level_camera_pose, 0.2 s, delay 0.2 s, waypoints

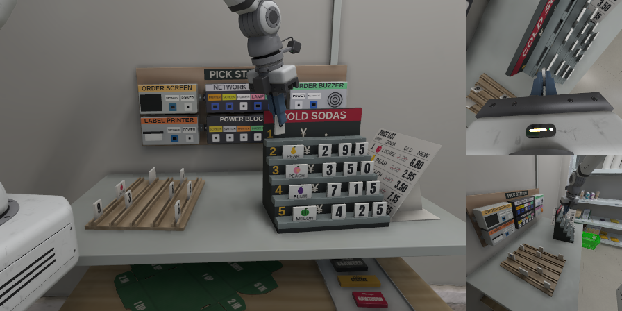R 109 95 743, 24 95 21, 66 0 -76, 4. Camera 337, 0 24 97, 100 1 0
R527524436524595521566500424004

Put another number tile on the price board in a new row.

R542523439526595517553500415000
